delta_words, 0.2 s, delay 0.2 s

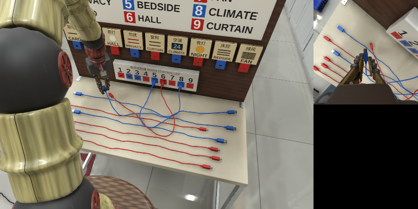R -251 705 741, -6 99 11, 89 0 45, 15. Camera 820, -1 74 67, 100 1 0

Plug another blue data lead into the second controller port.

R right 42 up 12 away 2 cw 18 close 15
